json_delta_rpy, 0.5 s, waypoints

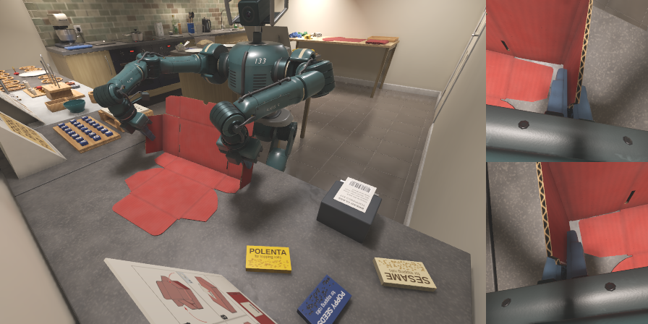R 514 -203 88, -46 2 -89, 2 100 1, 3. L 510 209 98, -47 -1 -88, 0 100 -1, 3. Base. Camera 979 461 480, -71 -40 -58, -49 87 -1

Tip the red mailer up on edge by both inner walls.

{"right": {"position": {"x": 2.0, "y": -3.8, "z": -3.7}, "rotation": {"roll": -0.8, "pitch": 6.3, "yaw": 1.0}, "grip": 0.00}, "left": {"position": {"x": 2.5, "y": 1.7, "z": -5.3}, "rotation": {"roll": 0.9, "pitch": 6.0, "yaw": -0.5}, "grip": 0.00}, "base": {"forward": -0.1, "left": 0.1, "turn_left": 0.0}}
